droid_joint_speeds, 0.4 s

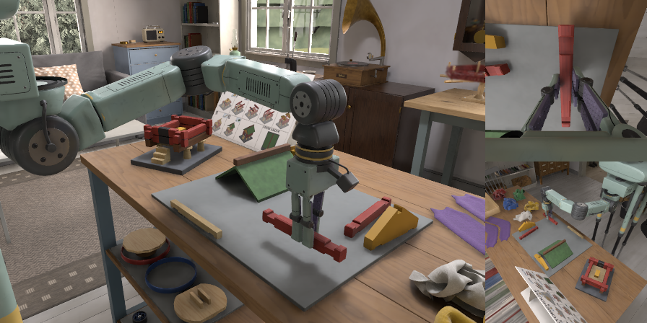R joints -8 105 90 102 75 87 -7, 584 -349 873, 0 0 -100, -100 -5 0, 19. Torso joints 618. Base. Camera 112 -749 1253, 58 73 -37, 78 -62 0

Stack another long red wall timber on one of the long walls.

[0.00, 0.01, -0.02, 0.00, -0.02, 0.01, 0.00, 0.92, 0.000, 0.000, 0.000, 0.000]
